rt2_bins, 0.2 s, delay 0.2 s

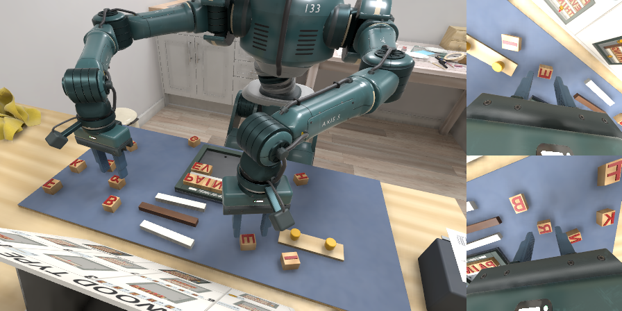R 541 -308 842, -1 -1 -100, -6 -100 1, 42. L 599 41 842, 0 0 -100, 37 -93 0, 42. Base. Camera 894 75 1248, -76 -20 -61, -29 96 5

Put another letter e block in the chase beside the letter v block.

0 128 128 128 128 128 128 157 129 127 118 128 128 128 157 128 128 128
